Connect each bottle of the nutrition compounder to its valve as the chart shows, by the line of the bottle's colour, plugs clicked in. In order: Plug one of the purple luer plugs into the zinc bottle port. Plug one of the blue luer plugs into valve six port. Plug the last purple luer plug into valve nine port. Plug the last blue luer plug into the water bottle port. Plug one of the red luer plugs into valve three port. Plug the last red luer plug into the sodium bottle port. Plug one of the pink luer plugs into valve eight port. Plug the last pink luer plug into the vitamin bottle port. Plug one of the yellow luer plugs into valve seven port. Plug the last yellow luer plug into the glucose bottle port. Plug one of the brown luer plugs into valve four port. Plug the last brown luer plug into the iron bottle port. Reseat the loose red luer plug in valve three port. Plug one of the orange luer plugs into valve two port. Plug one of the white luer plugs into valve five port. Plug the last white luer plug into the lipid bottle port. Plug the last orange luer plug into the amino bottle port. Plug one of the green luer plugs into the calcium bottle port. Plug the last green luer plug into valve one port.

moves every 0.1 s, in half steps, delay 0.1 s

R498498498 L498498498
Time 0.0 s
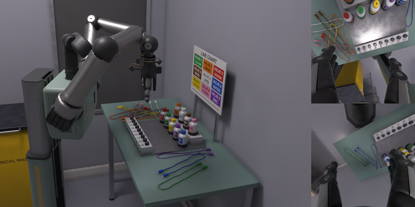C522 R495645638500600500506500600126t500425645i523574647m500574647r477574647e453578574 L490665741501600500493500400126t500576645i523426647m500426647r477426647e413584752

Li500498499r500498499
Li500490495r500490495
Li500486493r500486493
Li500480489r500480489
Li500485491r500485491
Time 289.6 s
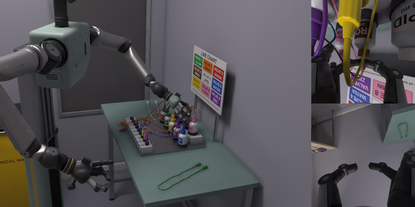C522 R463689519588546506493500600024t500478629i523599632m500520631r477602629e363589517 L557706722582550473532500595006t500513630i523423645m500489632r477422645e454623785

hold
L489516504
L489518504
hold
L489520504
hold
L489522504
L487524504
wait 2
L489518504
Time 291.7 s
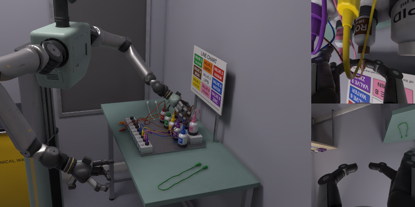C522 R463689520588546506493500600024t500478629i523599632m500520631r477602629e363588517 L557704722582551473532500595006t500512631i523423645m500489633r477422645e454622785

Lt500486490i500502501m500523484r500502501
Lt500489493i500503502m500518489r500504501
Lt500490493i500502501m500517489r500502501
L498498502i500499500
Lr500498499
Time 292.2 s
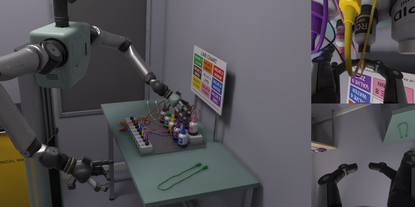C522 R463689520588547506493500600024t500478629i523599632m500520631r477602629e363589517 L557704722581551473532500595006t500513631i523425646m500489633r477425646e454622785

hold
hold
hold
L502500500498500488500
L504502499496502476500
L502504502499502480500t500489492i500499499m500518488r500499500
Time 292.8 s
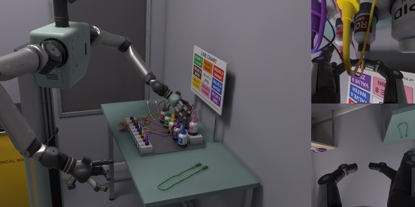C522 R463689520588546506493500600024t500478629i523599632m500520631r477602629e363589517 L558703722583548473532499595006t500513630i523423646m500489633r477423645e454623785

L498504502500500488500
L498508502499500494500t500490493m500517489
L498510500
L496506501
L492506501t500489493m500518489
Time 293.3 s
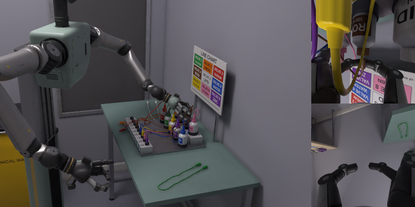C522 R463689520588546506493500600024t500478629i523599632m500520631r477602629e363589517 L558705722588539471533497594006t500513630i523422645m500489632r477422645e454627783

L490506504t500487491m500520486
L489506504t500485490m500523484
L489506504503500504500t500484489m500525482
L489506504503500508500t500482487m500527479
L489506504504500510500t500481486m500529477
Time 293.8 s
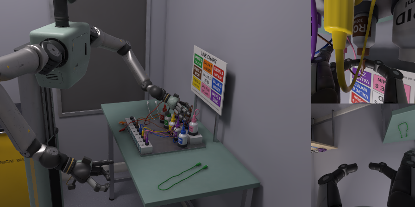C522 R463689520588546506493500600024t500478629i523599632m500520631r477602629e363589517 L557705722587540471533497594006t500513630i523422645m500489632r477422645e453626784

L489504506504500510500m500529476
L487504506504500510500
L485506507504500510500
L483506507504500511500
L481506509504500511500
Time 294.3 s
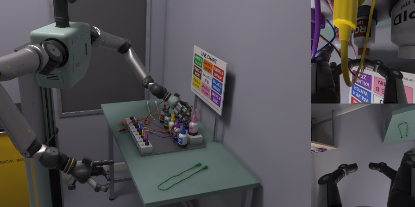C522 R463689519588546506493500600024t500478629i523599632m500520631r477602629e363588517 L557705722584546472533497594006t500512631i523422645m500489633r477422645e453624785

hold
hold
hold
hold
hold
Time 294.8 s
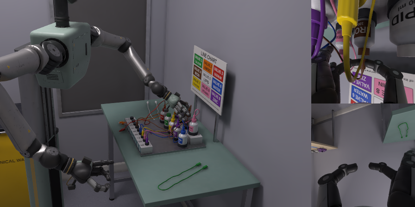C522 R463689519588546506493500600024t500478629i523599632m500520631r477602629e363588517 L557705722582550473533497594006t500513631i523422645m500489633r477422645e453623786

hold
L481508509
hold
L481510509e502494502
L483514507
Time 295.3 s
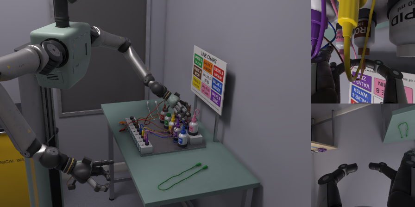C522 R463689519588546506493500600024t500478629i523599632m500520631r477602629e363588517 L556705722583549473533497594006t500513631i523422645m500489633r477422645e453623786

L485516507
L485518507
L485520509
L485520509
L489516508
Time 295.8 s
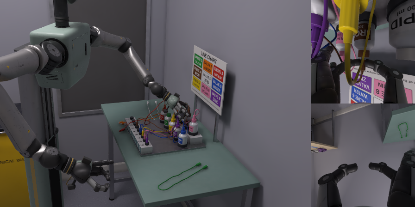C522 R463689519588546506493500600024t500478629i523599632m500520631r477602629e363589517 L556706722582550473533497594006t500513631i523422645m500489633r477422645e454623785

L489518506
L487520506
hold
L489514506
L491506506
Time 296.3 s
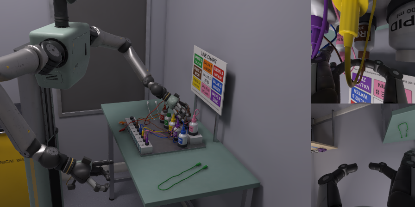C522 R463689519588546506493500600024t500478629i523599632m500520631r477602629e363589517 L556707722582550473533497594006t500513631i523422645m500489633r477422645e454623785

hold
hold
hold
L498498502500500500500
hold
hold
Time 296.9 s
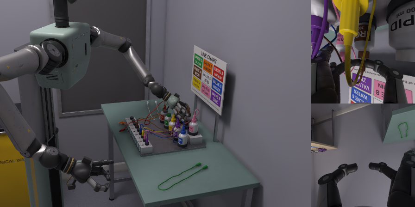C522 R463689520588546506493500600024t500478629i523599632m500520631r477602629e363589517 L556707722582550473533497594006t500513631i523422645m500489633r477422645e454623785

hold
Li500499500m500528477r500499499
Lt500490492i500491496m500518486r500490495
Lt500502497i500482490m500501495r500481489
Lt500508499i500482488m500493497r500482489
Lt500509500i500482486m500491498r500487491
Lt500508500i500484487m500491500r500490492
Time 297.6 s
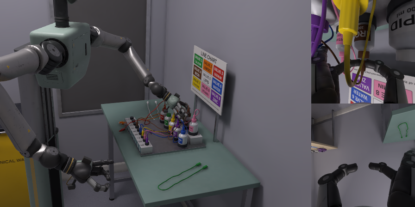C522 R463689520588546506493500600024t500478629i523599632m500520631r477602629e363589517 L556707723582550473533497595012t500516629i523408637m500486630r477405636e454623785

Lt500504499i500485487m500496500
Lt500501499m500499500
Li500493493
Lm500501500
hold
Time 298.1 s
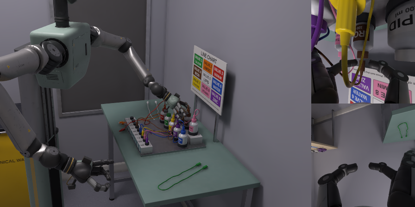C522 R463689520588546506493500600024t500478629i523599632m500520631r477602629e363589517 L556707723582550474532497595023t500521628i523395627m500480630r477398629e454623785

Li500496496
L494498499i500497497
L490498500500502502500i500498498
L490498502i500499499
L492494501i500499499
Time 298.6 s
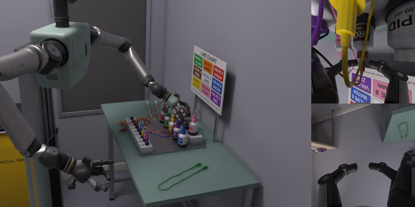C522 R463689520588546506493500600024t500478629i523599632m500520631r477602629e363589517 L556707723582551474532496595023t500521629i523395627m500481630r477398629e454623785

L494492501i500499499
L496492501i500499498
Li500499498
hold
L496496499i500497497
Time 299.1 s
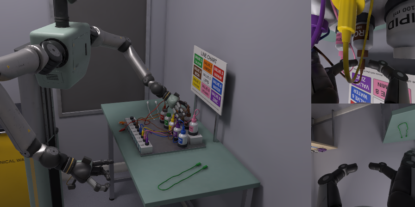C522 R463689520588546506493500600024t500478629i523599632m500520631r477602629e363589517 L555706723582551474532496595023t500521629i523399629m500481630r477398629e453622786

Li500498498
Li500496497
Li500498498
L498496498i500497498
L500494498
L502492498
L501492496i500498498
L499494496
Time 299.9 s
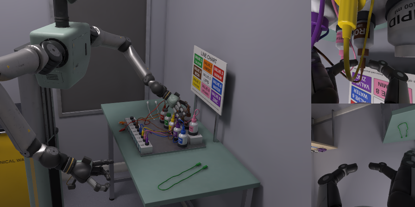C522 R463689520588546506493500600024t500478629i523599632m500520631r477602629e363589517 L556705723582551473533497594023t500521629i523396628m500481630r477398629e453622786

L498496498
hold
hold
L498498500t500499500i500499499
Lt500495500i500500499m500504500
Li500501500
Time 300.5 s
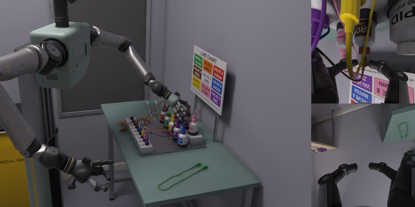C522 R463689520588546506493500600024t500478629i523599632m500520631r477602629e363589517 L556705722582551473533497594022t500521629i523397629m500481630r477398629e454622786

Li500499499m500504500
Lt500497500i500498498m500504500
Lt500497500m500504500
Lt500497500m500504500
Lt500499500m500504500
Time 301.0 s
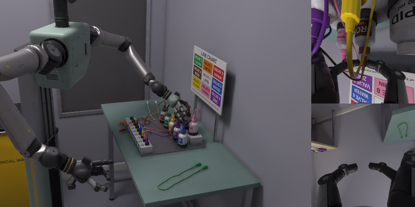C522 R463689520588546506493500600024t500478629i523599632m500520631r477602629e363589517 L556704722582551473533497594011t500516629i523401632m500487630r477398629e454622786

Lt500502500m500504501
Lt500495497i500498498m500508496r500502502
Lt500489494i500501500m500516490r500506505
Lt500483490i500504503m500522483
Lt500482489i500505504m500524481r500506505
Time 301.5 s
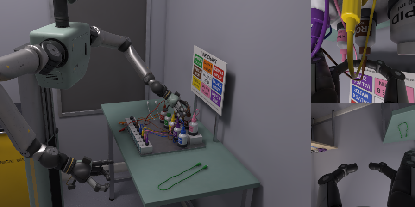C522 R463689520588546506493500600024t500478629i523599632m500520631r477602629e363589517 L556704722582551473533497594008t500515629i523403634m500490631r477401632e454622786

Lt500483489i500504503m500524482r500506505
Lt500486492i500504503m500519487r500507505
Lt500490494i500504503m500514491r500507505
Lt500491495m500513492r500507504
Lr500507504
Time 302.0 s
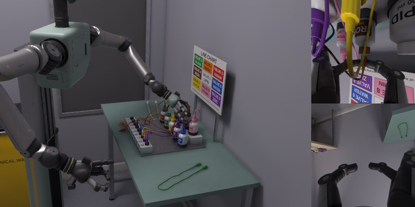C522 R463689520588546506493500600024t500478629i523599632m500520631r477602629e363589517 L556704722582551473533497594008t500515629i523411640m500489631r477410639e454622786

Lt500490494m500515491
Lt500488493m500517489r500506503
Lt500486492m500520487r500505503
Lt500485490m500522484r500505502
Lt500483489m500524482
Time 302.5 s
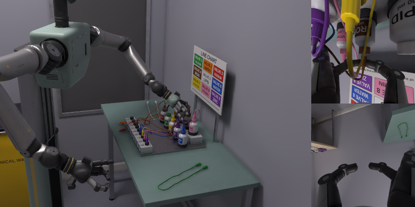C522 R463689520588546506493500600024t500478629i523599632m500520631r477602629e363589517 L556704722582551473533497594007t500514629i523412640m500489631r477418644e454622786

Lt500482487m500526479
L498502500r500502501
L496504501
L496508501
L494510501500500502500
L494512501
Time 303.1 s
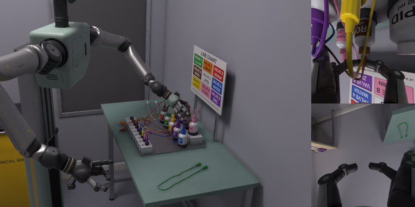C522 R463689520588546506493500600024t500478629i523599632m500520631r477602629e363589517 L556704722582551473533497594007t500514629i523412640m500489631r477422645e454622786

L494514503
L494516503
L494518503
L494520503
L492518501
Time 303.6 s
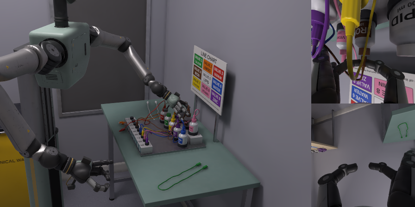C522 R463689519588546506493500600024t500478629i523599632m500520631r477602629e363589517 L556706722582551473533497594007t500514629i523412640m500489631r477423645e454623785

L494510501
L494502501
hold
L496502501
hold
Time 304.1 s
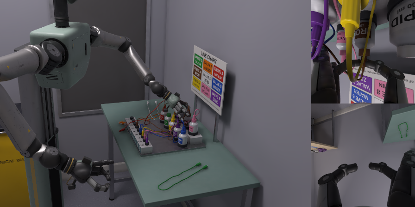C522 R463689520588546506493500600024t500478629i523599632m500520631r477602629e363589517 L556706722582551473533497594007t500514629i523412640m500489631r477423645e454622785

hold
Li500500499m500526480
Lt500486491i500497498m500521485r500494497
Lt500495496i500493495m500507494r500486492
Lt500503499i500490492m500496499r500481489
Lt500505500i500492494m500493500r500483489
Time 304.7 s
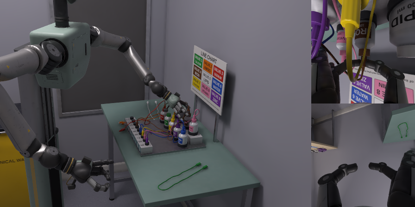C522 R463689520588546506493500600024t500478629i523599632m500520631r477602629e363589517 L556706722582551473533497594008t500515629i523407637m500489630r477411639e454622785

L494500501t500505500i500492493m500493500r500487490
Li500491492m500495501
Lt500501500i500492492m500499500r500496496
Li500491491r500497498
Li500490490
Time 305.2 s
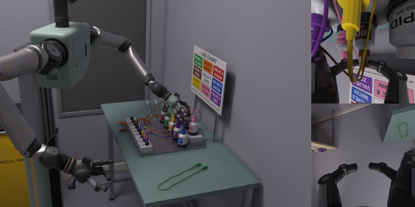C522 R463689520588546506493500600024t500478629i523599632m500520631r477602629e363589517 L556706722581551473533497594019t500519629i523402634m500483630r477402633e454622785

Li500489489r500496496
Li500489488r500497497
L498496500i500489488
L496484501i500491489
L492468503
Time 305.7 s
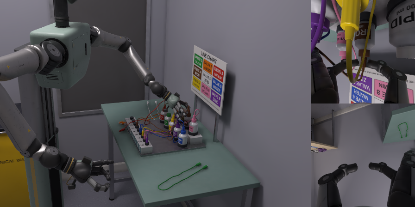C522 R463689520588546506493500600024t500478629i523599632m500520631r477602629e363589517 L556705722582551473533497594018t500519629i523395626m500483630r477398630e453622786

L489454506498502500500i500494492
L489444504i500498497
L487442506498504500500i500501500
L483444509496506501500i500501500
L479450510496506503500i500501500
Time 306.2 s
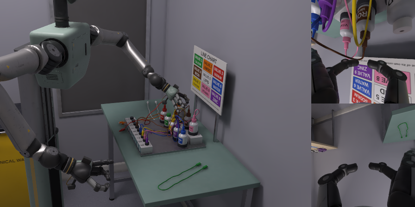C522 R463689520588546506493500600024t500478629i523599632m500520631r477602629e363589517 L552691723581551470535499593018t500519629i523396628m500483630r477398629e447614792

L479454510i500499499
L485472505498504500500i500498498
L492490501
Li500498498
hold
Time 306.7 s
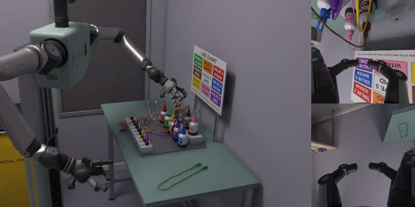C522 R463689520588546506493500600024t500478629i523599632m500520631r477602629e363589517 L549685724579551467538500593018t500519629i523398630m500483630r477398629e443610794

hold
hold
L484484501503516506500t500502500m500497500
L467472500506534513500
L459474495509548519500m500498500
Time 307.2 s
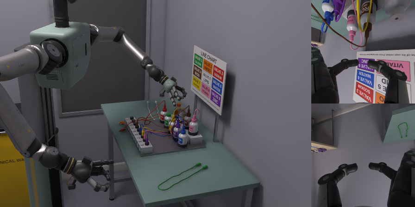C522 R463689520588546506493500600024t500478629i523599632m500520631r477602629e363589517 L546682724572556459549500587021t500520629i523399630m500481630r477398629e441607796

L453486486514556522500
L450490478516562522500t500501500
L448498470518562521500
L447502467522562519500e551494477
L443504463523562516500
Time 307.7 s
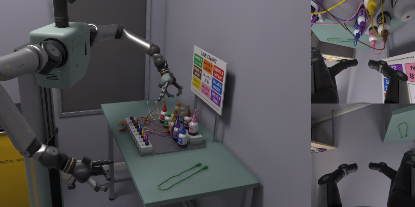C522 R463689520588546506493500600024t500478629i523599632m500520631r477602629e363589517 L534681718536572441585502553023t500521629i523399630m500481630r477398629e443604795

L441506462525562514500
L438508458526562512500
L438510456528562507500
L438512456527562503500
L437512454529562501500
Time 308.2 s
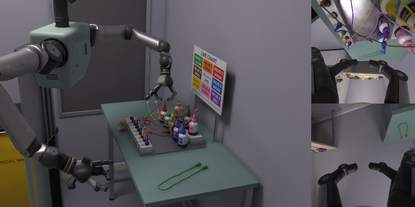C522 R463689520588546506493500600024t500478629i523599632m500520631r477602629e363589517 L515684706493589454600504494023t500521629i523399630m500481630r477398629e463603783

L435514453528564499500e573486432
L435516453528562495500e571476429
L435516454527560491500e564462426
L433516453527562489500e566448415
L436516456524560488500e559450406
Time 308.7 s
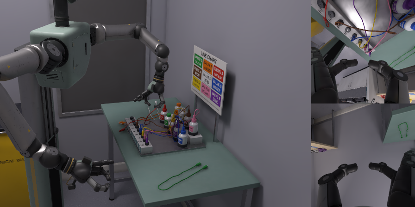C522 R463689520588546506493500600024t500478629i523599632m500520631r477602629e363588517 L499689694481597484584507446023t500521629i523399630m500481630r477398629e477597769

L438516456524560484500e555452397
L440518460521558480500e546470394
L444520461517560479500e538486394
L447522463515560479500e531498389
L451522466512558476500e524490382
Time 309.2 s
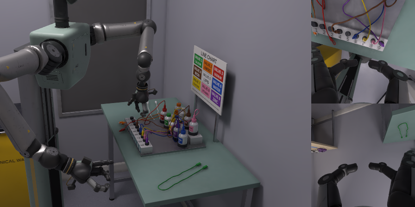C522 R463689519588546506493500600024t500478629i523599632m500520631r477602629e362589517 L483695681500599512537511408023t500521629i523399630m500481630r477398629e492587735

L454524469508556476500e515486380
L466528480505540483500e506508408
L475532486502526487500e503522437
L489522494499514494500e501518471
hold
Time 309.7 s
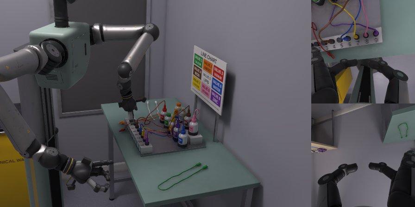C522 R463689519588546506493500600024t500478629i523599632m500520631r477602629e363588517 L475702675520597514505513401023t500521629i523399630m500481630r477398629e495589713

L499500504
hold
B500500501
B500502508
B499505521
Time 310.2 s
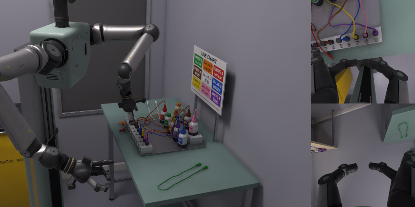C522 R464689520588546507492500600024t500478629i523599632m500520631r477602629e364588517 L475702676520597514506513401023t500521629i523399630m500481630r477398629e494589715

B499509536
B499513549
B499516560
B498518568
B497518570
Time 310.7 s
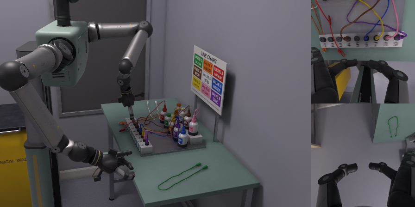C522 R487689543586546521476500597024t500478629i523599632m500520631r477602629e385588522 L472702698517597517523512403023t500521629i523399630m500481630r477398629e486589736

B497518571
B498517568
B498515560
B498513551
B499509537
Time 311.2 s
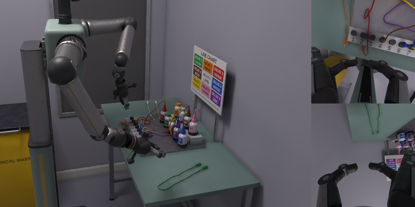C522 R514689585577547543451500587024t500478629i523599632m500520631r477602629e424589540 L458702731512597520547512413023t500521629i523399630m500481630r477398629e459589774

B500506524
B500502509
hold
hold
hold
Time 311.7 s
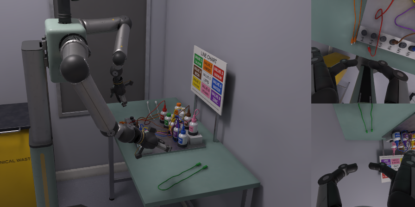C522 R517689592575546547447500585024t500478629i523599632m500520631r477602629e430589543 L455702735511597521551512415023t500521629i523399630m500481630r477398629e454589779

hold
hold
hold
hold
hold
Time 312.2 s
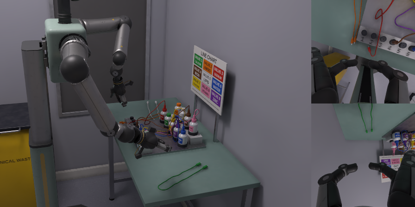C522 R517689592575546547447500585024t500478629i523599632m500520631r477602629e430588543 L455702736511597521551512415023t500521629i523399630m500481630r477398629e454589779

L492524491
L483552483
L466562478500502500500
L451564474
L451574476500502498500
